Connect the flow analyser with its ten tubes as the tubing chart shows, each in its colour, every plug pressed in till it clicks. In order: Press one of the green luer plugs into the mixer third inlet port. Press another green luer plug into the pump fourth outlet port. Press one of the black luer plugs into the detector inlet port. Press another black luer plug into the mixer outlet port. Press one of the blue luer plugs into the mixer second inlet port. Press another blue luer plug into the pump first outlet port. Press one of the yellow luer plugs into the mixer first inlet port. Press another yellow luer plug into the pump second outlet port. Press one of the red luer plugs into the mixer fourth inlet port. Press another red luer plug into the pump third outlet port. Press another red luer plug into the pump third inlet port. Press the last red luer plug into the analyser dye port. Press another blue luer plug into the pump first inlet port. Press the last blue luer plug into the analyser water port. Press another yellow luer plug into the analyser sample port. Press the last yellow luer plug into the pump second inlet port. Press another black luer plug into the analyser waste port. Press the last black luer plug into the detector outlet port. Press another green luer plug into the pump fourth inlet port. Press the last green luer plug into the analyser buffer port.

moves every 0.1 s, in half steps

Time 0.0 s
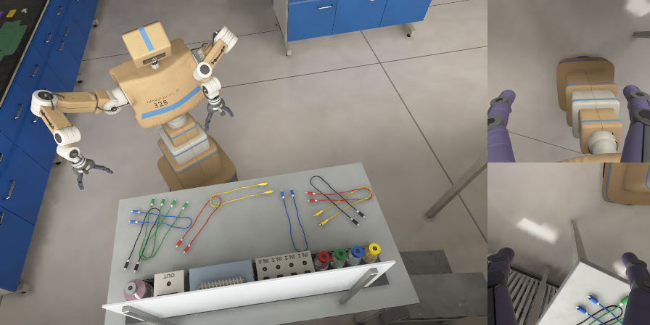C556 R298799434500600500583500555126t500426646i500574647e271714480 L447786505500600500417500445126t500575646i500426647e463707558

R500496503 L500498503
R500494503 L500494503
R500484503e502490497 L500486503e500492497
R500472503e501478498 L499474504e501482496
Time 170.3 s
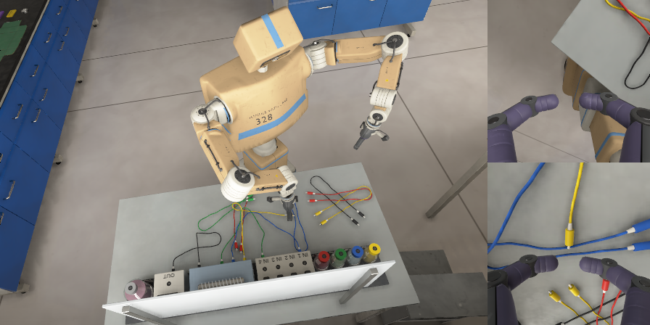C556 R528817393513599499507500600022t500480630i500519631e479714373 L610787460489599508436500424021t500519630i500481631e628690500

R488556503
R490540503
R493528502
R494524501
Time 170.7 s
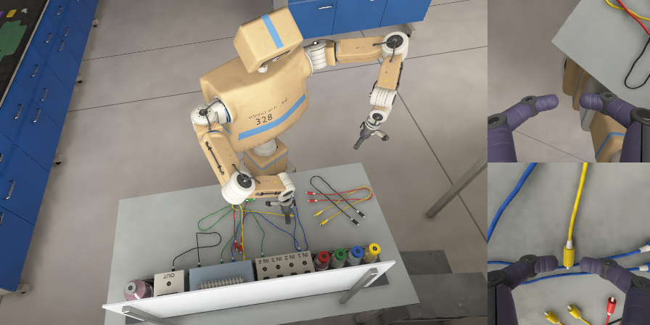C556 R527826393513599499507500600022t500480630i500519631e479722374 L610787460489599508436500424021t500519630i500481631e628690500

R496524502
R497522500
R496512502
R499502502
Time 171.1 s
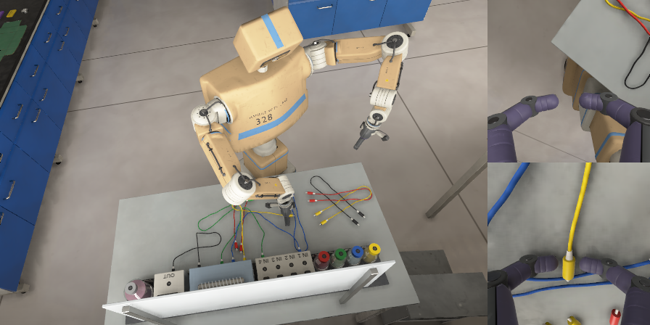C556 R526830393513599499508500600022t500480630i500519631e479725375 L610787460489599508436500424021t500519630i500481631e628690500

R499498502
hold
Rt500505500i500495500
hold
Ri500495500
Rt500503500i500495500
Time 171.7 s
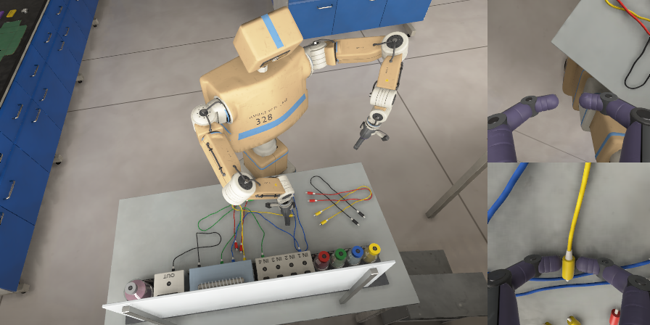C556 R526830393514599499508500600013t500485630i500515631e479725375 L610787460489599508436500424021t500519630i500481631e628690500

Ri500495500
Rt500503500i500498500
Rt500505496i500489494
Rt500513490i500479484
Rt500518486i500471476
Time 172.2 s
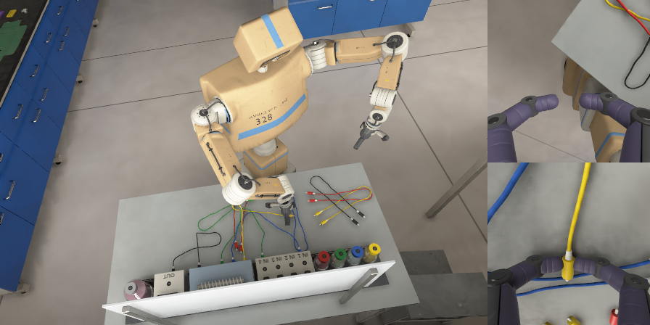C556 R526830393514599499508500600007t500487629i500511630e479725375 L610787460489599508436500424021t500519630i500481631e628690500

Ri500473478
Rt500518488i500472479
Ri500472480
hold
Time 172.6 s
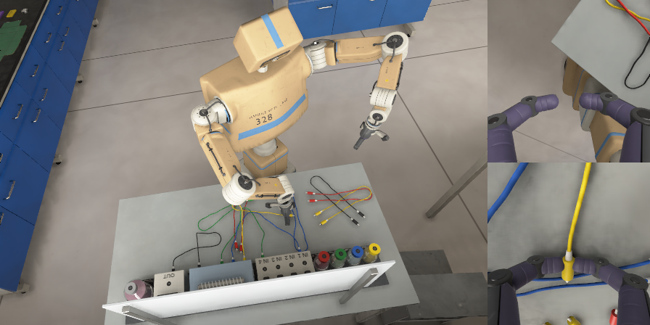C556 R526830393514599499508500600006t500488628i500511629e479726375 L610787460489599508436500424021t500519630i500481631e628690500

R497492500i500472479
R497470500
R497442500500504497500e496458489
R495420496501526496500
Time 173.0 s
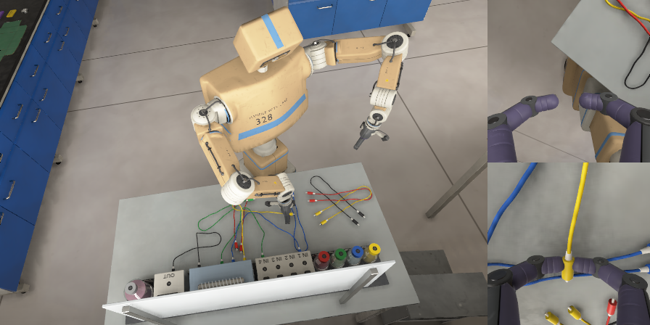C556 R526824393515599499509500600006t500488629i500511629e478721373 L610787460489599509436500424021t500519630i500481631e628690500

R492412488505550494500
R489422476507564491500
R484438462509572489500
R481464454512570489500
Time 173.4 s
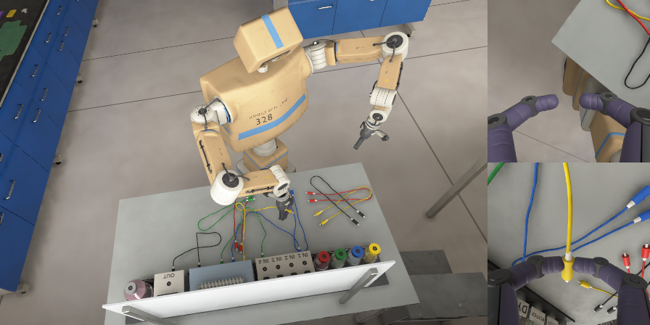C556 R525808388520598496550494586006t500488629i500511629e469713369 L610787460489599508436500424021t500519630i500481631e628690500

R478484447512568489500e444498486
R478500444512568489500e451508491
R481510441513570487500e447520493
R484520433514570486500e447530496
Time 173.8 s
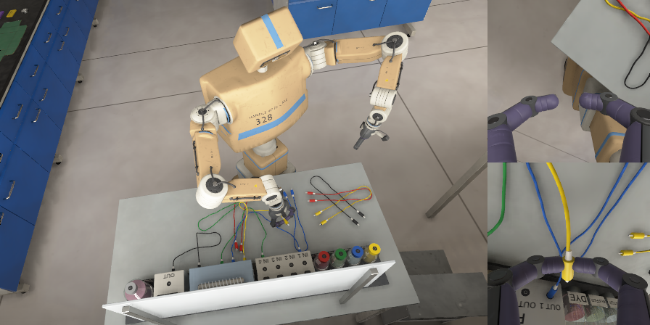C556 R521807375526596493586481548006t500488629i500511629e456714367 L610787460489599508436500424021t500519630i500481631e628690500

R491526428512564484500e462530500
R496536425510548487500e480528502
R501538429505524494500
R503536438501510496500
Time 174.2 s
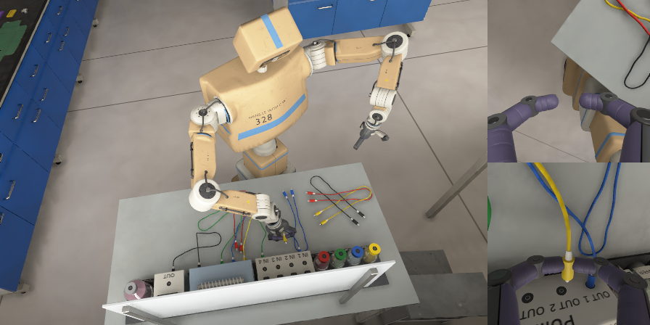C556 R520815359530595491595471514006t500488629i500511629e451720367 L610787460489599508436500424021t500519630i500481631e628690500

R504532450
R503516474
hold
hold
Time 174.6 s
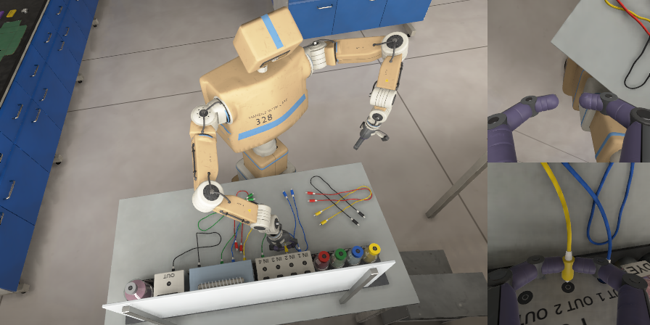C556 R521819352531595490595470512006t500488629i500511629e453723368 L610787460489599509436500424021t500519630i500481631e628690500

hold
R499498502
hold
R500498497
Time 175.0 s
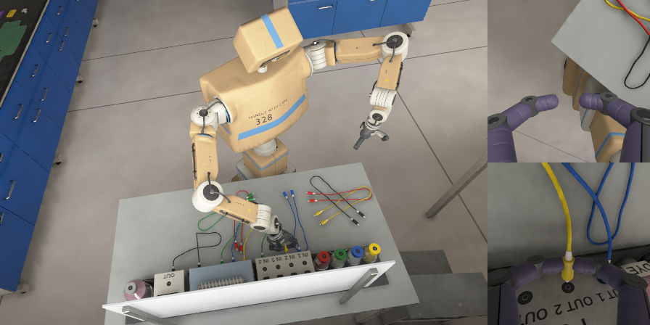C556 R521819352531594490595470513006t500488629i500511629e453723368 L610787460489599509436500424021t500519630i500481631e628690500

R503500490502498501500
R504500485
R503498487502498501500
R500498490
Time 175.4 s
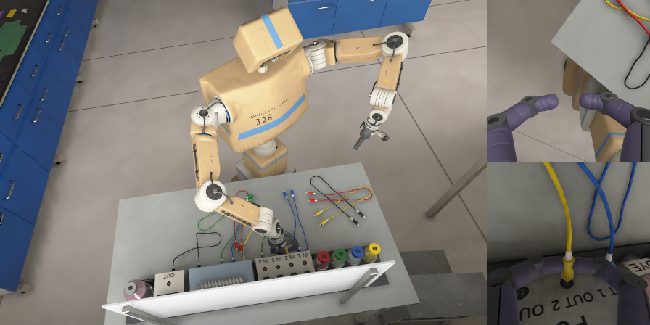C556 R522820348531595492595471514006t500488629i500511629e455723368 L610787460489599509436500424021t500519630i500481631e628690500

R499498492
R500496490
R501496486
R501496483
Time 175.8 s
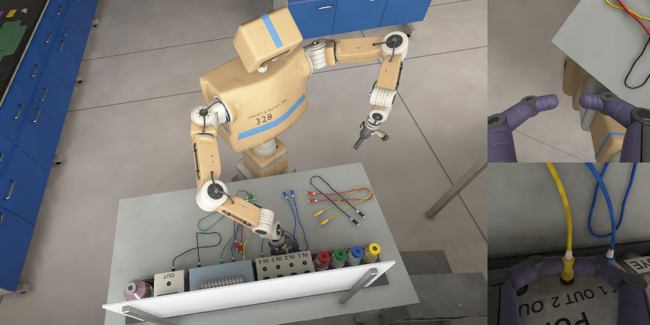C556 R522820347530595492595471514006t500488629i500510629e456723368 L610787460489599508436500424021t500519630i500481631e628690500

R502496478
R500496477
hold
R499496489
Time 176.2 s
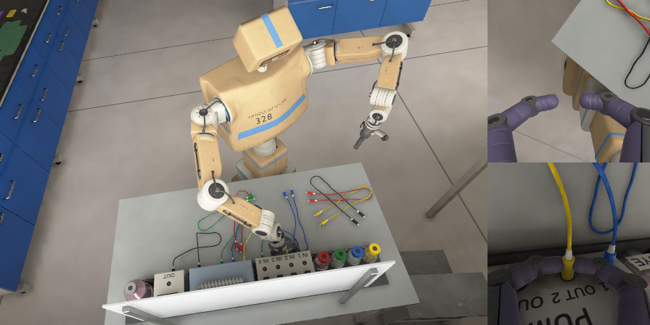C556 R522820346530595492595471514006t500488628i500511629e457724368 L610787460489599508436500424021t500519630i500481631e628690500

R501498493
R499498494
hold
hold
hold
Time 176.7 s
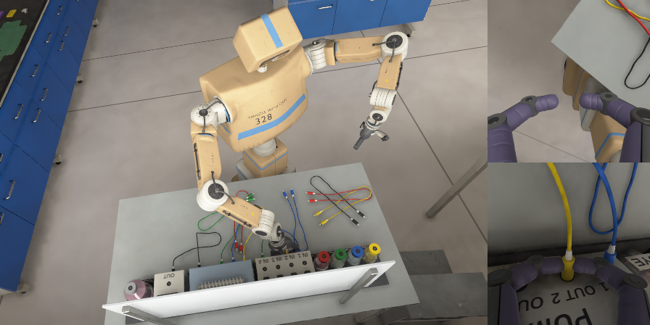C556 R522820346530595492595471514006t500488628i500510629e457724368 L610787460489599509436500424021t500519630i500481631e628690500

R499496502
R498496506
R498498506
hold
